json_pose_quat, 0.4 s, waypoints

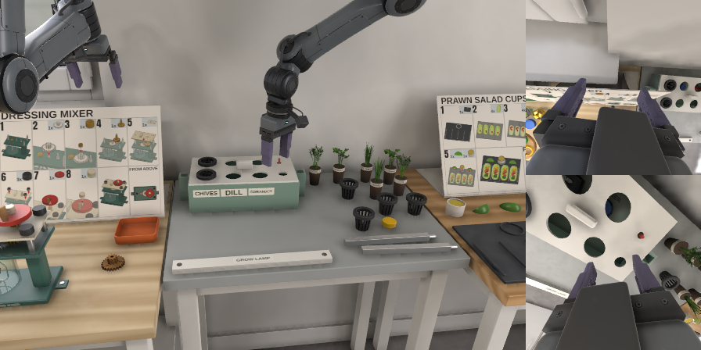R 310 -198 140, 3 4 -100, 76 -65 0, 66. L 357 270 332, 34 0 -94, 0 -100 0, 94. Base. Camera -758 -154 617, 89 -1 -45, 0 -100 1
{"right": {"position": [0.310, -0.198, 0.140], "rotation": [0.012, -0.908, -0.417, -0.024], "gripper": 0.066}, "left": {"position": [0.357, 0.270, 0.332], "rotation": [0.001, 0.985, -0.002, 0.173], "gripper": 0.094}, "base": [0.000, 0.000, 0.000]}

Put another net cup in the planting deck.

{"right": {"position": [0.329, -0.357, 0.117], "rotation": [0.021, -0.891, -0.452, -0.043]}, "left": {"position": [0.356, 0.270, 0.332], "rotation": [0.000, 0.985, -0.002, 0.173]}}
